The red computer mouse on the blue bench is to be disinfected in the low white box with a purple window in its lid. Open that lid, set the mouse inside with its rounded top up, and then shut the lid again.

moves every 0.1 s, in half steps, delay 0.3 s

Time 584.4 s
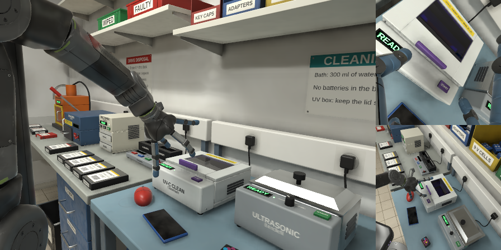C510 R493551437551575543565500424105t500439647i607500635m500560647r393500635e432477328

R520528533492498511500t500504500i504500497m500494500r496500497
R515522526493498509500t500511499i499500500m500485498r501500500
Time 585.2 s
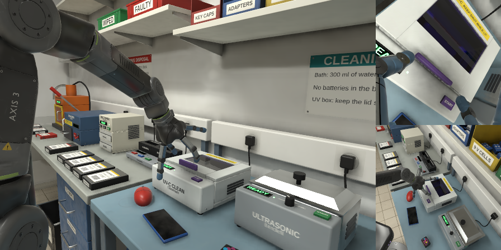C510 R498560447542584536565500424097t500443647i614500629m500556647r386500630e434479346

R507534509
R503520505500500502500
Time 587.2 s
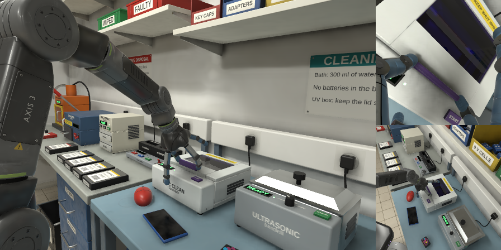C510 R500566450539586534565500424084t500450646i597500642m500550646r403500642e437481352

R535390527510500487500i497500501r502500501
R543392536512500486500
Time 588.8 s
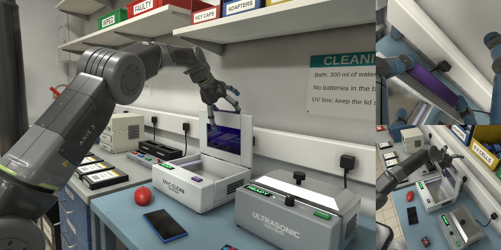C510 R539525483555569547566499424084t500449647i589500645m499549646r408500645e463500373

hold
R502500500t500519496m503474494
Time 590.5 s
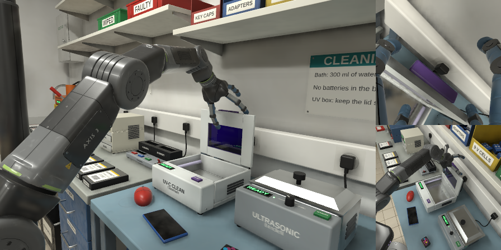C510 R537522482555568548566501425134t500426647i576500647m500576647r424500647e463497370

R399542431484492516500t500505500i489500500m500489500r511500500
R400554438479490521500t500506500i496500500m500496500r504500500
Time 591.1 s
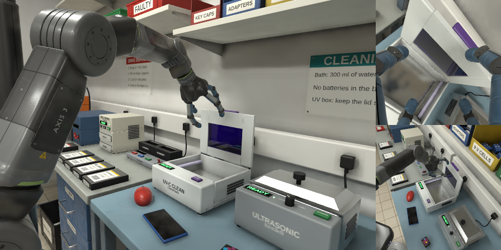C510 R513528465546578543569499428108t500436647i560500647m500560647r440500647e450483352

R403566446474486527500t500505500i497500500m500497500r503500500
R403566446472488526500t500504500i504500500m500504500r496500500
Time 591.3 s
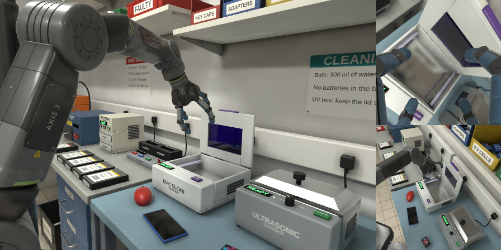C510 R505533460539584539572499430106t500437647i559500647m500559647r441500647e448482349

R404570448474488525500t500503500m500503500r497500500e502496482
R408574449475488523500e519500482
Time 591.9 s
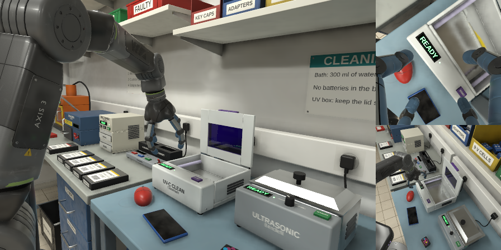C510 R479552445516596521580500439100t500442647i557500647m500558647r442500647e447480344

R457596476488494512500e566522507
R466578481493496509500e560524506
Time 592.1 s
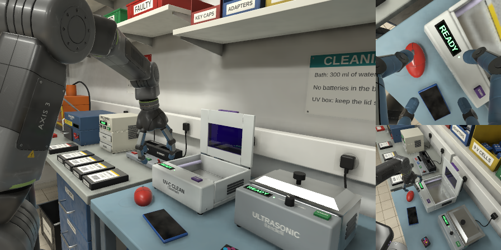C510 R472560441510598515581501442100t500442647i557500647m500558647r442500647e450481343

R479548489e540516506
R491524495
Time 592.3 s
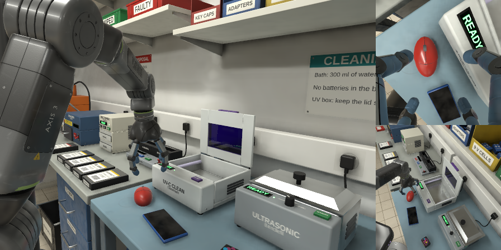C510 R467570438505599511582502443100t500442647i558500647m500558647r442500647e455483344

hold
hold
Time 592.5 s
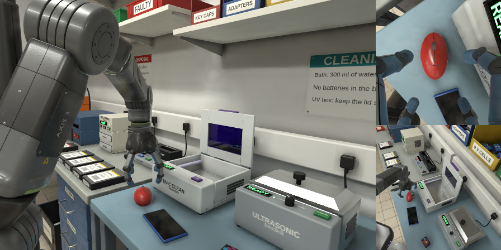C510 R464576437503600509583503444100t500442647i558500647m500558647r442500647e460485345

hold
R501512518498500500500t500501500i498500500m500499500r501500500e527518520
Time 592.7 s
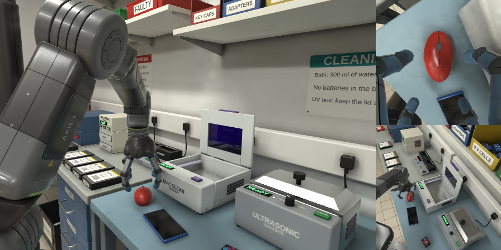C510 R464578436503600509583503444100t500442647i558500647m500558647r442500647e460485345

R501526536t500505500i493500500m500493500r507500500e547532537
R501546538t500502500i498500500m500498500r502500500
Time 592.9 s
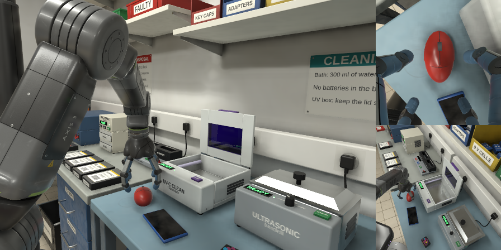C510 R464578436502600509583503444100t500442647i558500647m500558647r442500647e460485345

R499558524t500503500i496500500m500496500r504500500
R501562510i501500500m500500499r501500500
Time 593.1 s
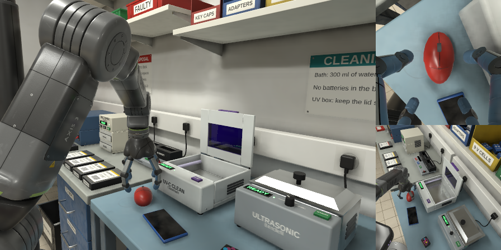C510 R464580439502600508583503444097t500443647i556500647m500557647r443500647e464487347

R500556502m500499500r501500500
R502538502i501500500m500501500
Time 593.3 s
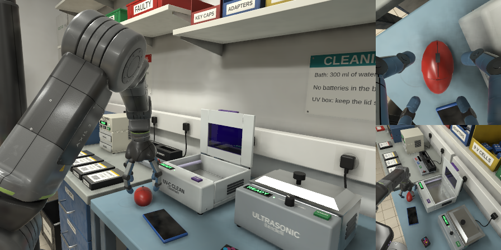C510 R464584442503600508583502444093t500445647i554500647m500554647r446500647e467490351

hold
hold
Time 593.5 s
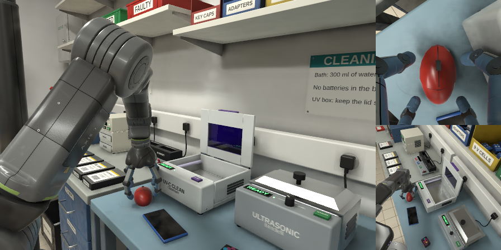C510 R463590442503600508583502445092t500446647i553500647m500554646r446500647e469492353

R502500500500500502500t500503500i498501500m500497500r503500500
Rt500508500i492500500m500491500r508500500
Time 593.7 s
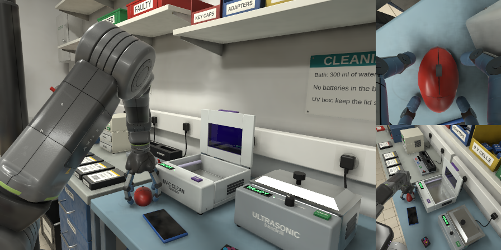C510 R463592442503600508583502445092t500446647i553500647m500554647r446500647e469492354

Rt500512500i488500500m500488500r512500500
Rt500512500i488500500m500488500r512500500
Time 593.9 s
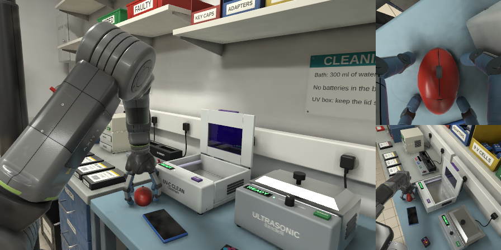C510 R463592442503600508583502445092t500447647i553500647m500554647r447500647e469492354

Rt500512500i488500500m500488500r512500500
Rt500502499i496500499m500495499r505500499
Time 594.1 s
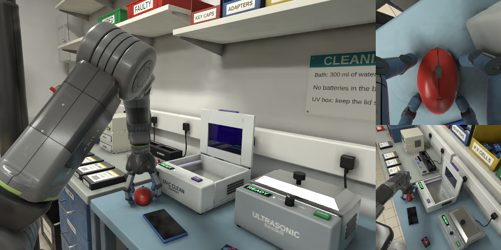C510 R464592442502600508583503445079t500453647i547500647m500548647r452500647e470493354

Rt500507497i488500496m499487496r513500496
Rt500513495i480499493m499479493r520501493
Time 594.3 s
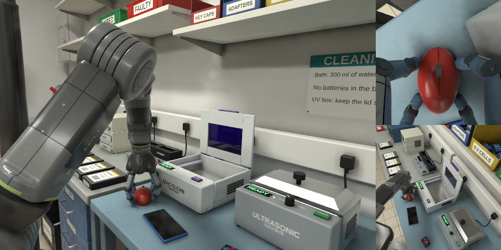C510 R464592442502600508583503445071t500457647i543500647m501545647r456500647e470493354

hold
Ri482498495m498481495r519503495
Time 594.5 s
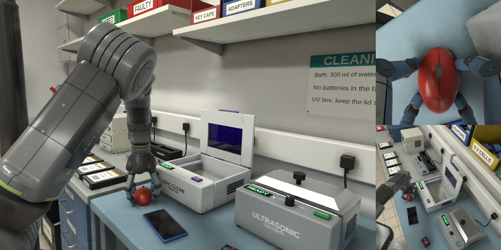C510 R464592442502600508583503445071t500457647i542500647m501544647r457499647e470493354

Rr518503495
hold
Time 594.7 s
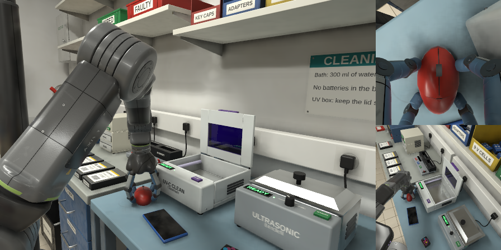C510 R464592442502600508583503445068t500458646i541501646m502542646r458498646e470493354

Ri482497495r518504495
hold
R500496500
R500476500i482496495m496481495
R500450500
R500416500e487484474
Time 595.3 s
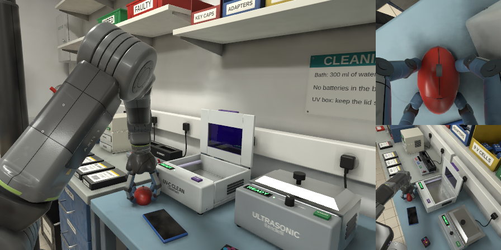C510 R464592442502600508583503445068t500458646i541501646m502542646r458499646e470493354

R500390500e494486469
R502376502i483495495r518505495e508496471
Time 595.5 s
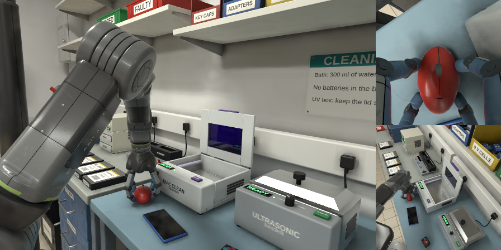C510 R464589442502600508583503445068t500458646i541501646m502542646r458499646e469492352

R512376504500498500500e509498479
R538398515500490500500
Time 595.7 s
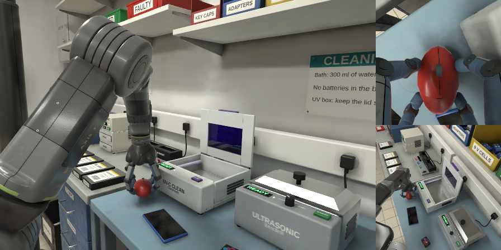C510 R464580442502600508583503445068t500458646i541501646m502542646r458499646e468490350

R571426528500480500500
R598462538498474500500i483494495m495481495r518506495
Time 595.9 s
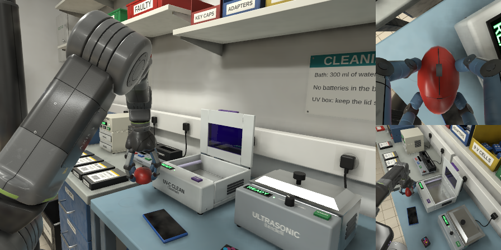C510 R464569442502600509583503445068t500458646i541501646m502542646r458499646e469490347

R611486544498470500500
R617500547500468498500
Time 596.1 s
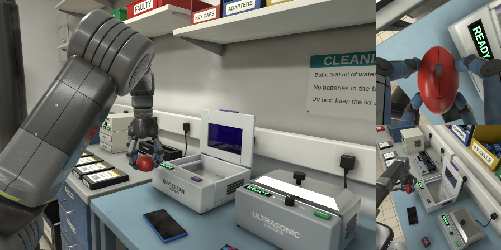C510 R469561445502600509586503449068t500458646i541501646m502542646r458499646e471491348

R620504549500468498500
R620504549500468498500
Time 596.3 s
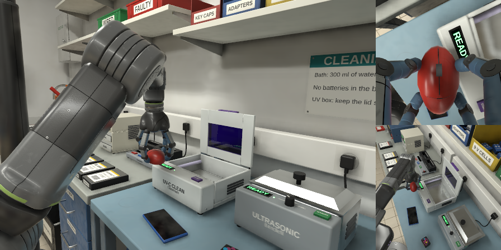C510 R478559448501600508590503457069t500458646i541500646m502542646r458499646e476496351

R620504549500468500500i483493495m494481495
R615508546500468500500
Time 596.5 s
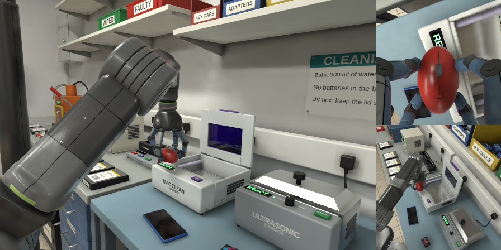C510 R489559452500600509594503466069t500458646i541500646m502542646r458499646e480501356

R609516544500470498500
R590542535500476498500
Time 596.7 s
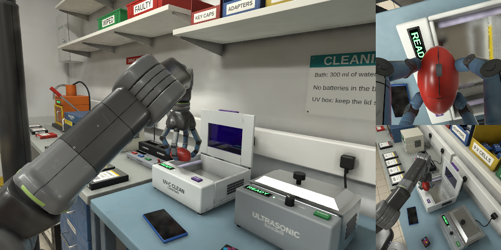C510 R499559457499600508597503475069t500458646i541500646m502542646r458499646e483508362

R565568525500482498500
R539588513m493481495r518507495
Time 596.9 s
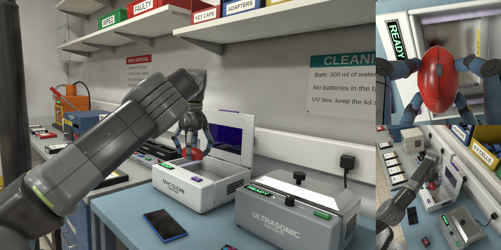C510 R509561461498600508599503485069t500458646i541500646m502542646r458499646e484515370

R517594508
R506588501
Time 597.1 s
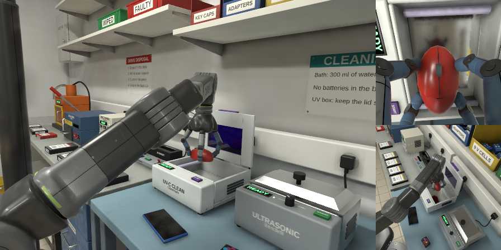C510 R515566463498600508600503491069t500458646i541500646m502542646r458499646e484521375

R500574500
R500554500
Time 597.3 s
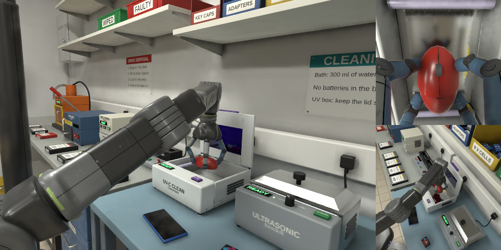C510 R517574464498600508600503493069t500458646i541500646m502542646r458499646e486524375

R500538500i483492495m492481495
R500526500
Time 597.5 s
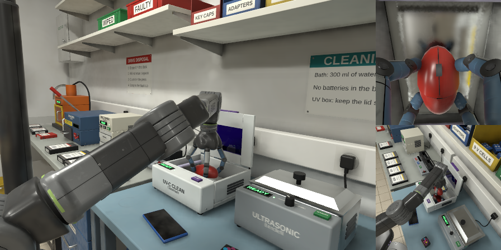C510 R518581464498600508600502493069t500458646i541500646m502542646r458499646e488525373

R500518500
R500510500
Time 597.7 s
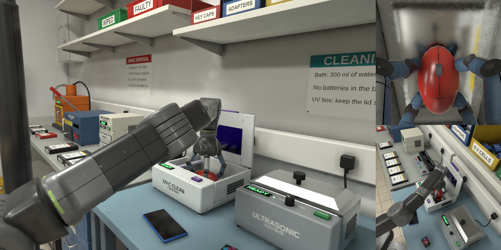C510 R518585464498600508600502493069t500458646i541500646m501542646r458499646e489526373

hold
hold
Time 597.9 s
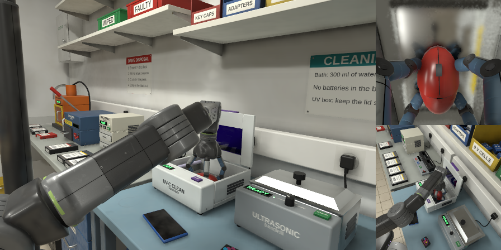C510 R518587464498600508600502493069t500458646i541500646m501543646r458499646e490527373

Rt500507499i490497498m497489498r510503498
R500500500t500501500i499500500m500499500r501500500
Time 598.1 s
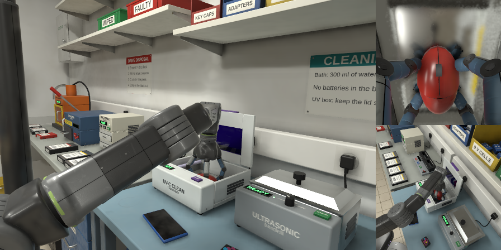C510 R518587464498600508600503493069t500458646i541500646m501542646r458499646e490527372

Rt500499500i501500500m500501500r499500500
R500498500t500499500i501500500m500502500r499500500
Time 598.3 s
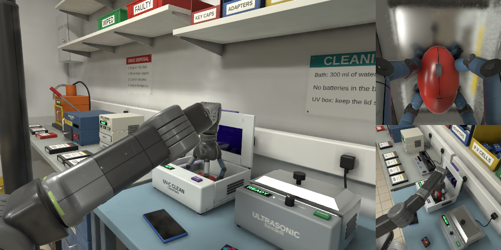C510 R518587464498600509600503493069t500458646i541500646m501543646r458499646e490527372

Rt500498500i502499500m499502500r498501500
R498492500t500498500i502499500m499502500r498501500
R498472500t500492500i509499500m499507500r491501500
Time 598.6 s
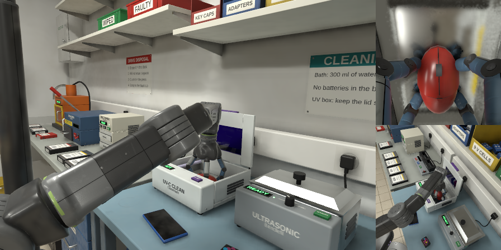C510 R518587464498600508600503493072t500456646i543501646m502544646r457498646e490527372

R494444497m499507500r492501500
R493412495502502498500t500495500m499505500r494501500
